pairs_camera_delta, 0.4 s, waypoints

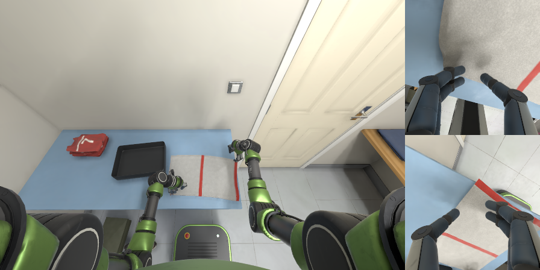R 209 139 1008, -6 56 83, 53 72 -45, 47, tips 0 -32 145, 12 31 147, -12 31 147. L -153 340 931, 0 59 81, 97 -21 15, 27, tips 0 23 145, 12 -21 147, -12 -21 147. Base. Head 0 54. Camera 1820, 0 -59 -81

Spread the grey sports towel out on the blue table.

R: position x=+0 y=+0 z=+0 rotation rx=+0.1 ry=+0.1 rz=+0.0 grip=+1 thumb thumb_x=+0 thumb_y=+0 thumb_z=+0 index index_x=+0 index_y=+0 index_z=+0 middle middle_x=+0 middle_y=+0 middle_z=+0 | L: position x=-29 y=-5 z=-3 rotation rx=+0.0 ry=-5.9 rz=-7.4 grip=+3 thumb thumb_x=+0 thumb_y=+1 thumb_z=+0 index index_x=+0 index_y=-1 index_z=+0 middle middle_x=+0 middle_y=-1 middle_z=+0 | base forward=+0 left=+0 turn_left=+0.0
